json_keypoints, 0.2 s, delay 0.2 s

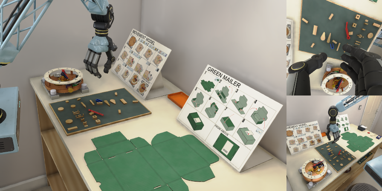R 545 330 196, -5 -2 -100, -90 -43 5, 40, tips 0 -32 176, 30 30 178, 0 30 178, -30 30 178. Base. Camera 290 -1028 804, 29 83 -47, 95 -31 5
{"arm": {"points": [550.9, 332.1, 315.7, 572.1, 342.3, 194.4, 518.4, 316.7, 197.5], "thumb": [0.0, -32.4, 175.6], "index": [30.3, 30.4, 178.3], "middle": [0.0, 30.4, 178.3], "ring": [-30.3, 30.5, 178.3]}, "base": [0.0, 0.0, 0.000]}

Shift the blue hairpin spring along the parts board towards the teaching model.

{"arm": {"points": [539.3, 357.9, 288.7, 558.8, 371.1, 167.3, 509.0, 338.0, 170.5], "thumb": [0.0, -32.9, 175.7], "index": [30.3, 30.2, 177.5], "middle": [0.0, 30.2, 177.5], "ring": [-30.3, 30.2, 177.5]}, "base": [0.1, 0.0, 0.000]}
